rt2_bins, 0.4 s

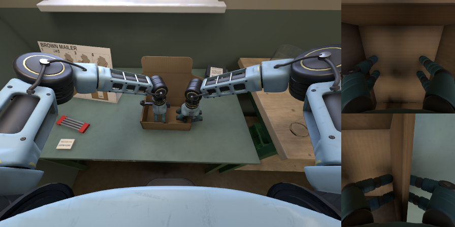R 444 -94 18, -1 1 -100, -5 -100 -1, 15, tips 19 -16 109, 19 16 108, -19 16 108, -19 -13 107. L 465 49 16, 0 0 -100, 100 -5 0, 84, tips 19 50 131, 19 -50 131, -19 -50 131, -19 50 131. Base. Head 0 57. Camera 117 -3 584, 54 0 -84, 0 -100 0

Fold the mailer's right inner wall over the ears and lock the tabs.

0 128 123 127 128 128 128 254 128 129 127 128 127 128 128 127 128 128 130 127 128 128 128 128 128 128 62 128 128 128 128 128 128 128 128 128 128 128 129 128 128 128 128 128
